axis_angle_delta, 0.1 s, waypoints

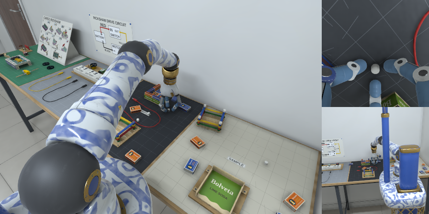R 648 224 20, -1 1 -100, -34 94 1, 30, tips 0 -23 147, 19 11 147, -20 11 147. Base. Camera 25 -224 614, 62 50 -61, 63 -78 0

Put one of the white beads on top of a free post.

position: 0.0 0.0 -0.8; rotation: -0.26 -0.56 -0.78 0.7; gripper: 3.0; thumb: 0.0 0.0 0.0; index: -0.1 0.0 -0.1; middle: 0.1 0.0 0.0
base: -0.1 -0.1 0.0
